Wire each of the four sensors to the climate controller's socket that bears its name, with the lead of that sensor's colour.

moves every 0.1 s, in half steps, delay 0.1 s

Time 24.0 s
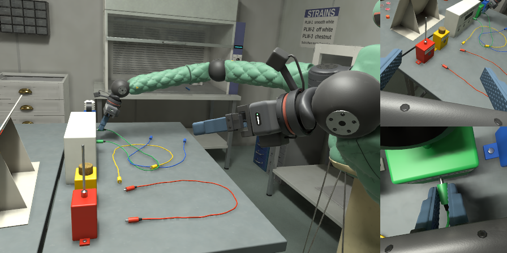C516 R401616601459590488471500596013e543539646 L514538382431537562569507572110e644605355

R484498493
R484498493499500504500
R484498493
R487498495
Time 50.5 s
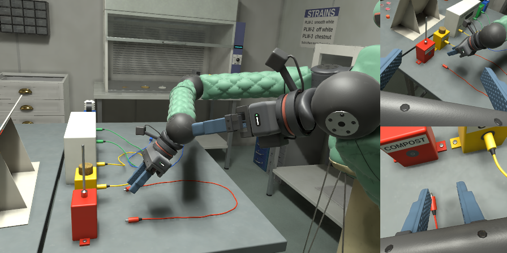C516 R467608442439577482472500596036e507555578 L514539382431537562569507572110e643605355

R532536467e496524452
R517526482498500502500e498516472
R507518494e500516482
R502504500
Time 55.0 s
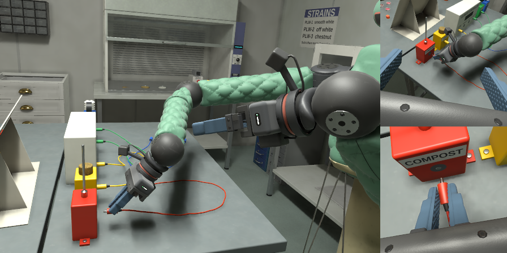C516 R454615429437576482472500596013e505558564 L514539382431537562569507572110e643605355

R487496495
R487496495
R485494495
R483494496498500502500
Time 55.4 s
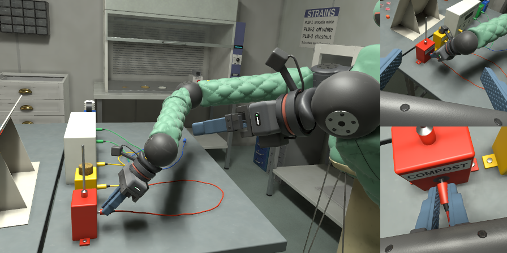C516 R450615428438576482472500596013e505558562 L514538382431537562569507572110e643605355

R483494496
hold
hold
hold
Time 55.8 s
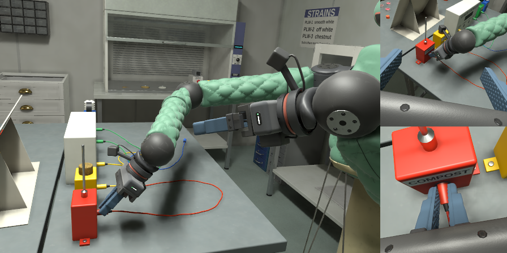C516 R449615427438576482472500596013e505558561 L514538382431537562569507572110e643605355

R496494499
R504494501498500502500
R505494503
hold
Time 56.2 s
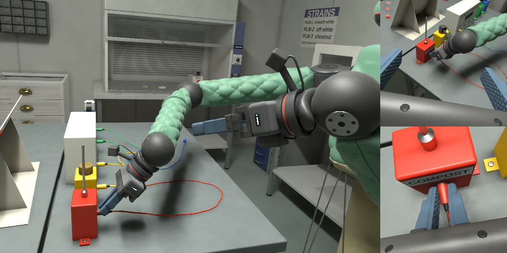C516 R449615427438576482472500596013e505558562 L514539382431537562569507572110e643604355

hold
R504494501
R504494501502500500520
hold
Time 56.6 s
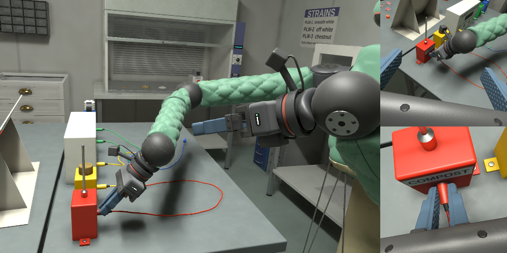C516 R449615427438576481472500596013e505558562 L514538382431537562569507572110e643605355

hold
hold
hold
hold
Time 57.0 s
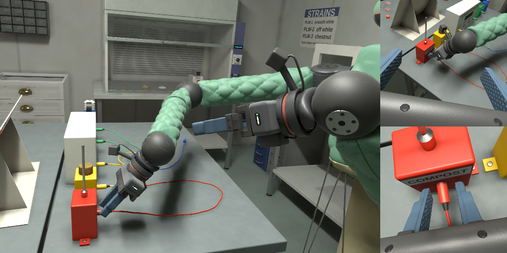C516 R450615428438576482472500596033e505558562 L514538382431537562569507572110e643605355

R511484504e498494490
R521466512500500500497
R531446532
R542440552500496500500
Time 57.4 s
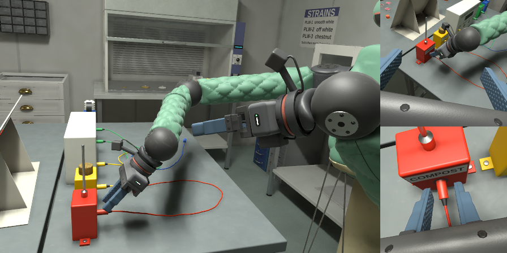C516 R453609431438576482472500596030e505555566 L514539382431537562569507572110e643605355

R542446573500490500500
R540460583500486500500
R536472593500484500500e521482598
R533484595500484500496e526480601
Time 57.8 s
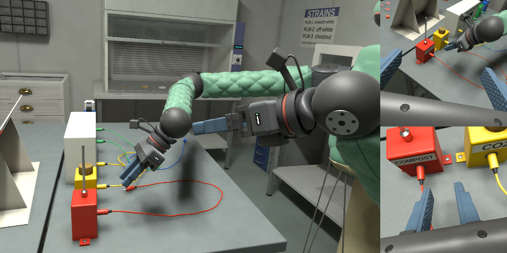C516 R462600448439576476463500593030e508550587 L514538382431537562569507572110e643605355

R529492598500484498500
R527502597500484498500
R525510597500484500500
R525518597500486500500
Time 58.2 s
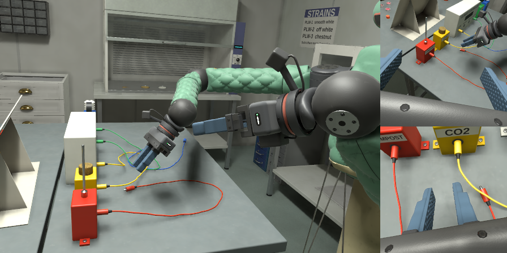C516 R467601469443576469452500588026e518547611 L514538382431537562569507572110e643605355

R522528592502486498500
R519538582502486498500e544494572
R514546565500490500500e534496552
R509546543500494500500
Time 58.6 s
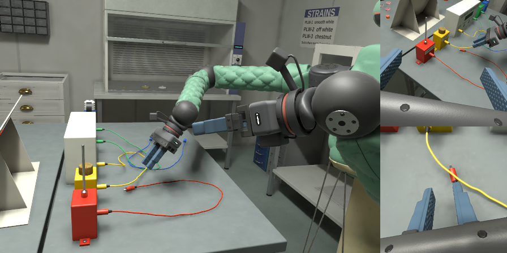C516 R471609487446576464444501583026e528545628 L514538382431537562569507572110e644604355

R507538523
R504518507
hold
R504498499
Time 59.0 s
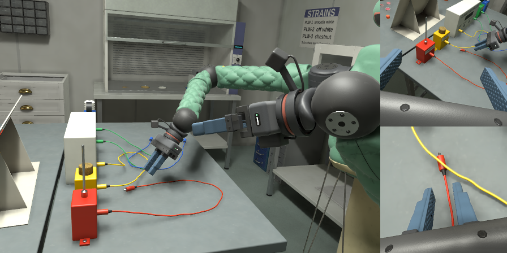C516 R471615490447577463443500582026e530546631 L514539382431537562569507572110e643605355

R504496499
hold
R502500500
R498512498500496500500
R496528499500492502500
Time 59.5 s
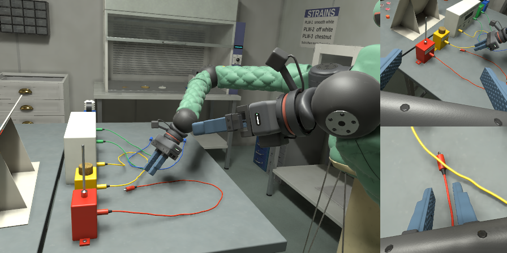C516 R471615490447577463443500582026e530547631 L514538382431537562569507572110e643605355

R494538499500492502500
R491542498500492500500
R486530491500494500500
R480516484
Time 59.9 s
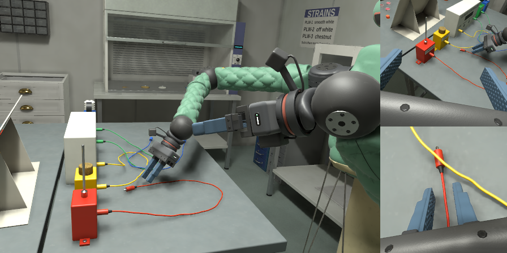C516 R469624489449576460438500579026e529549629 L514538382431537562569507572110e644605355

R475504477e476508462
R467500470
R467496470
R470496476
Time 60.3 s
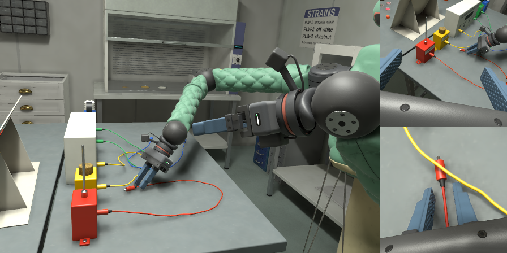C516 R462626484450576460438500578026e525551623 L514539382431537562569507572110e644605355

R477494480
R487494488
R497496495
hold
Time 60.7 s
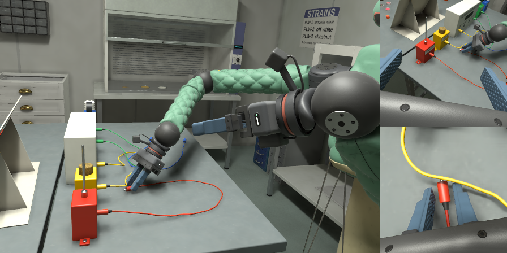C516 R458626481449576460438500578026e523552620 L514539382431537562569507572110e643605355

hold
R502496500500500500474
hold
hold
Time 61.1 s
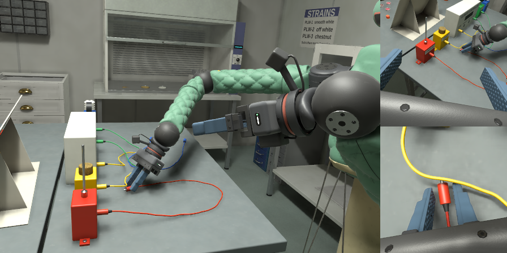C516 R458626481450576460438500578026e523552620 L514538382431537562569507572110e644605355

hold
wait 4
R509496504
R516496509
R524496517
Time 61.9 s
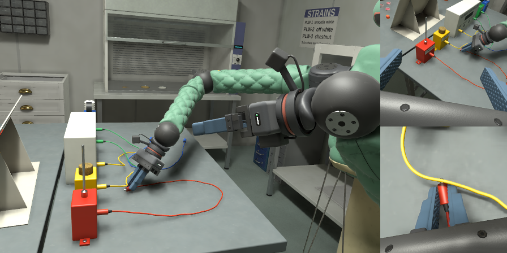C516 R459626481450576460438500578013e524551621 L514539382431537562569507572110e644605355

R532496524
R536496527
R536496527
R529496522
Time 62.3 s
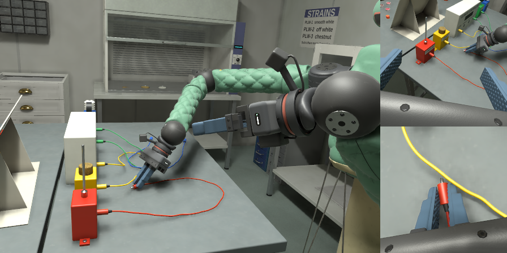C516 R465626486449576460438500578013e527550627 L514538382431537562569507572110e644605355

R522494518e504492507
R512480510
R502460510
R492438528500504500500
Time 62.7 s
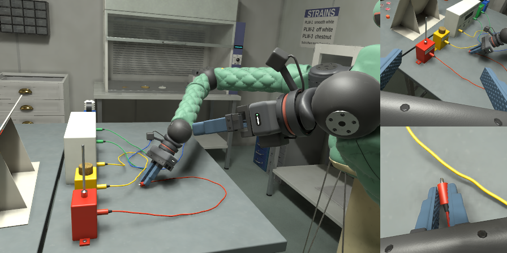C516 R468623489449576460438500578013e529548630 L514539382431537562569507572110e643605355

R480426551500510500500
R468430572500514500500
R461444584500516500500
R454460592500518500500
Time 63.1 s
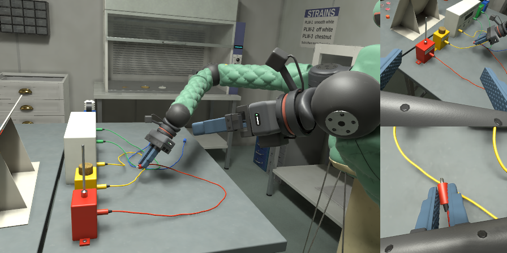C516 R463610502447576464444500583013e537542640 L514538382431537562569507572110e643605355

R451474594500518502500
R447484595500520502500
R446492591500520500500
R439500589502518500500
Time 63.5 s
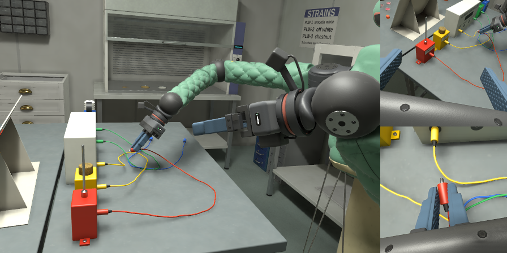C516 R452605522442576471456500590013e544539648 L514538382431537562569507572110e644605355

R434506586502518502500
R431518572500518502500
R427528563500516500500
R434530537500510500500e469510472
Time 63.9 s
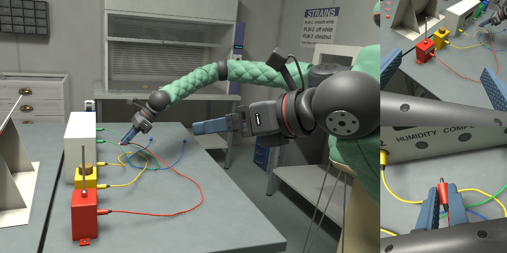C516 R437609539439576480468500595013e546539649 L514538382431537562569507572110e644605355

R444530516500506502500
R464518504
R485510499
R495500497500500500500
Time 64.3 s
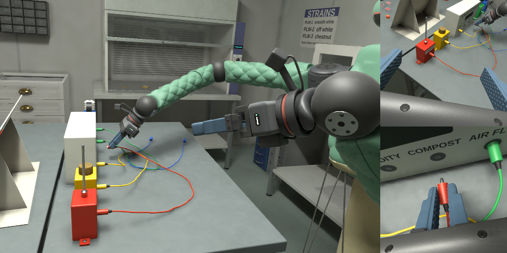C516 R426615543438576482472500596013e542541645 L514539382431537562569507572110e644605355

hold
hold
hold
R493494495
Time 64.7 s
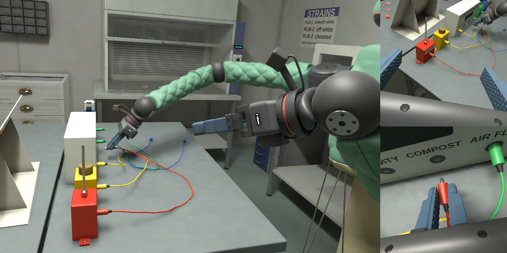C516 R425616543438576482472500596013e541541645 L514538382431537562569507572110e644605355

R480494492
R476494491
R476494493
R482494494
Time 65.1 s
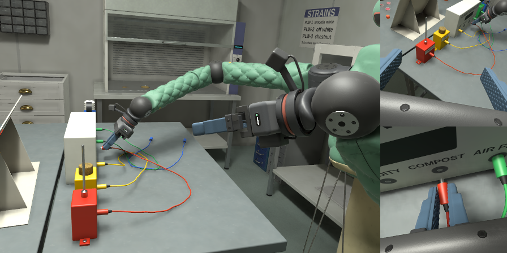C516 R420615541438577482472500596013e539542642 L514539382431537562569507572110e644605355

R487494495
R487496495498500502500
R485496495
R483494496
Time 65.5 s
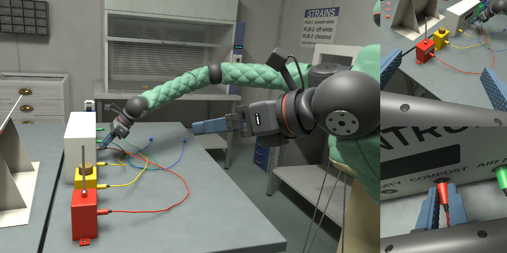C516 R417615540438576482472500596013e537543640 L514538382431537562569507572110e644605355

R483494496499502504500
hold
R487494497
hold
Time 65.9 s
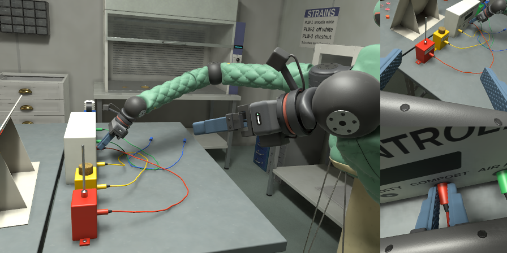C516 R416615540438577482472500596013e536543639 L514538382431537562569507572110e643605355

hold
R498494498501500504500
R504494501500500502500
R506494501
hold
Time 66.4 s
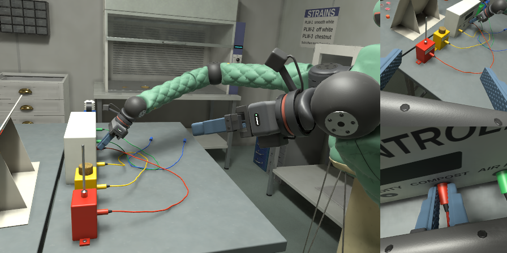C516 R416615540438577482472500596013e537543640 L514539382431537562569507572110e644605355

hold
hold
R504494499500500500520
hold
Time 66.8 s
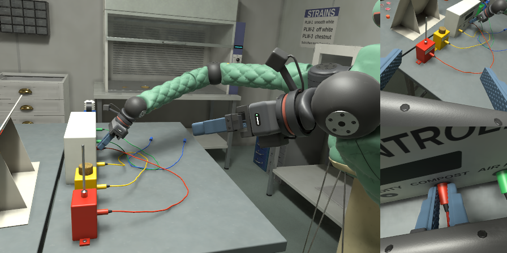C516 R416615540438576482472500596013e537543640 L514538382431537562569507572110e644605355

hold
hold
hold
hold
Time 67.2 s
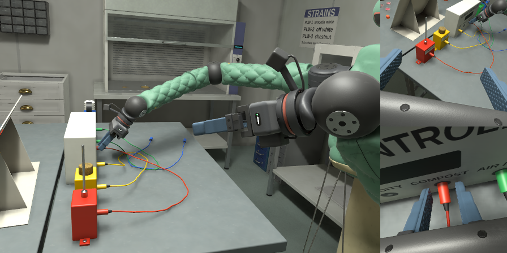C516 R417615540438576482472500596033e537543640 L514538382431537562569507572110e644605355

R513482503
R525466511500502500500
R544450525500508500500
R561446538500516500503
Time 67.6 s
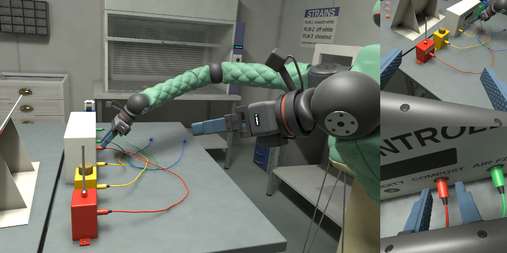C516 R421610543438576484474500597033e540541644 L514539382431537562569507572110e644605355

R564452544500526500500
R556468541500532500500
R550478541500536500500
R548482541500538498500
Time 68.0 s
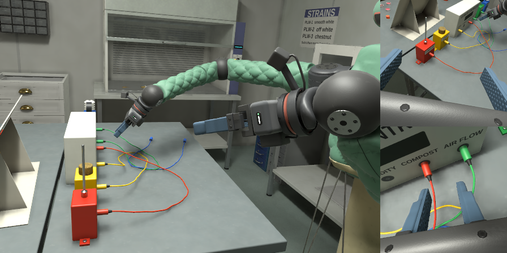C516 R434602552435576498496500600036e548537651 L514538382431537562569507572110e644605355

R550484543500538498500
R552486542502538500500
R552488542502538500500
R552488542500536498500
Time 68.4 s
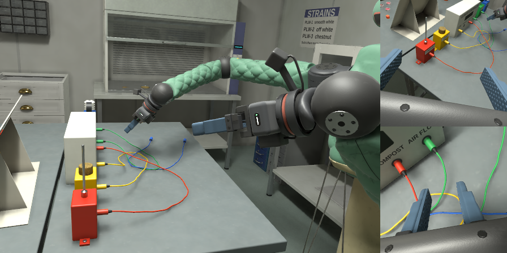C516 R444600561438577516524500597036e551536654 L514538382431537562569507572110e644605355

R552490544500536498500
R552494544500538500500
R552496544500538500500
R552496542500538498500
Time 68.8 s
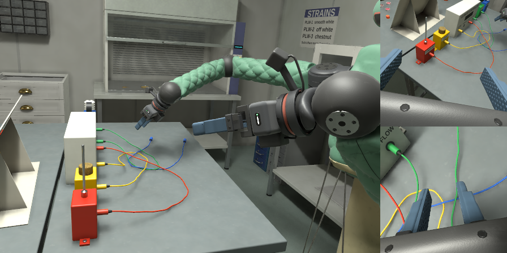C516 R455599571444577531550501587036e555534657 L514538382431537562569507572110e644605355

R554496542502538498500
R552496542502536500500
R554498544500538500500
R554500542500536498500e505506503
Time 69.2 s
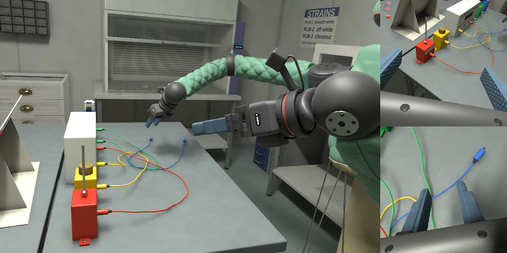C516 R466599580456577545572500570036e558533660 L514538382431537562569507572110e644605355

R554502542500536498500e505508503 Le491502504
R554502544500538500500
R553502540500538500500
R556508541500538498500
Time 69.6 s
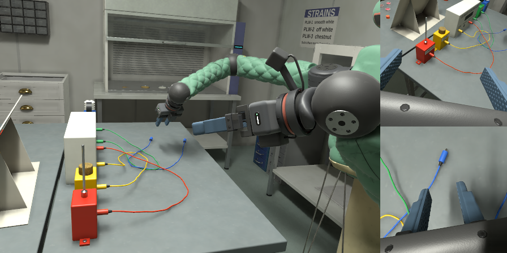C516 R477601589470578555588500547036e562532662 L514538382431537562569507572110e643605355

R553508540500536498500
R553508540500538500500
R553510538500538500500
R553514540500538500500e510504510
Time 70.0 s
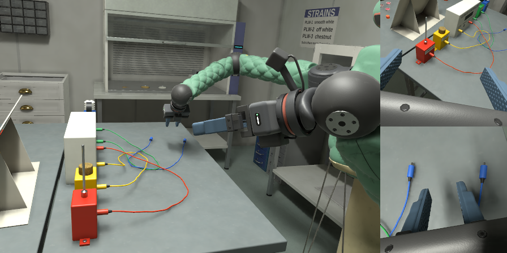C516 R488603597486578561598500521036e566531665 L514538382431537562569507572110e643605355

R556520541500536498500e517504513
R555524539498532498500
R551534538500524500500
R539538530500512500500
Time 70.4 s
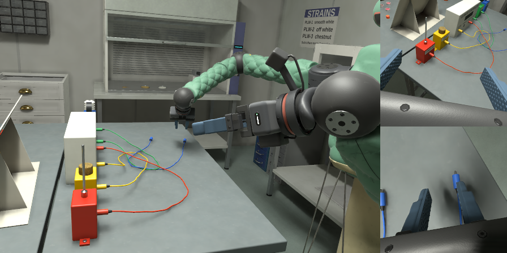C516 R500610606501578562600500498036e573530669 L514538382431537562569507572110e643605355

R524530515500504500500
R512520508
hold
hold
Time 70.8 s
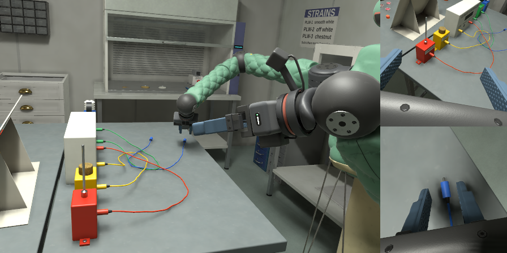C516 R502615608502578562600500496036e574529669 L514539382431537562569507572110e643605355

R504496499
R504496499
R502500500500500500497
R501514506500502500500
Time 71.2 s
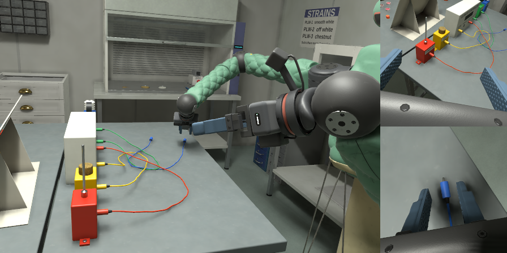C516 R502615608502578562600500496036e574529669 L514538382431537562569507572110e643605355

R503530512
R503540514500502500500
R503540514
R502530508
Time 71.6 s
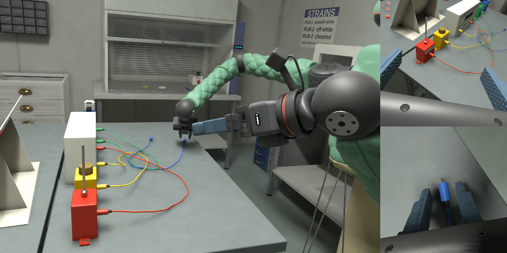C516 R502623611504578562600500495033e572529668 L514539382431537562569507572110e643605355

R502516502
R504504499
hold
hold
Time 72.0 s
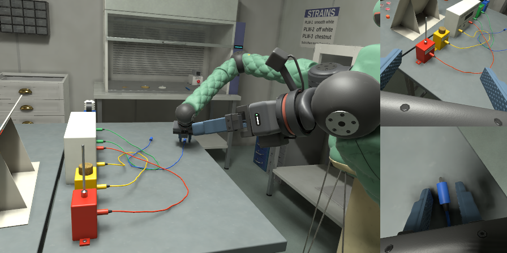C516 R502626611503578562600500495033e572529668 L514538382431537562569507572110e643605355

R502496500498500500467
hold
hold
hold
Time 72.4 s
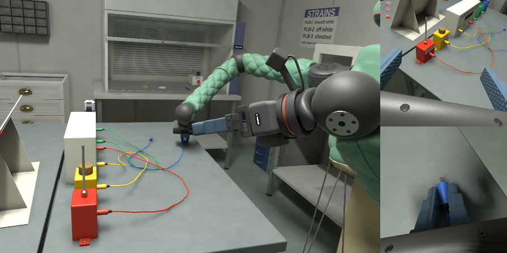C516 R502626611503579561600500495013e572529668 L514538382431537562569507572110e643605355

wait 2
R502480498
R498460492
R486440474500490502500e491510496
R475430458502480500500
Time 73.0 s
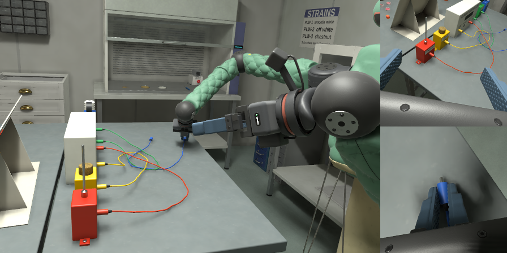C516 R502621610503579561600500496013e573529669 L514538382431537562569507572110e643605355

R467438450502470500500
R464454448500464500500
R466468448500464502500
R466472448500464502500
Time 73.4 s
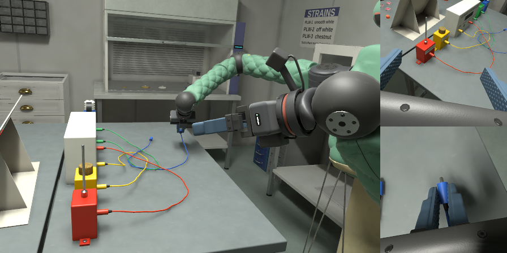C516 R494610599489579561598500519013e568531666 L514539382431537562569507572110e643605355

R466476446500462500500
R464480444500462500500
R463482442500462500500
R463484442498464500500
